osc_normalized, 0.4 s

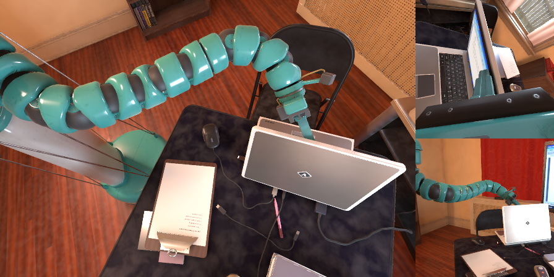R 729 -568 975, 6 -82 -56, -52 -51 69, 0. Camera 451 -686 1483, 7 43 -90, 91 -39 -12

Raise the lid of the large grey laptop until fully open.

[-0.345, -0.371, 0.030, 0.101, 0.012, -0.108, 1.00]
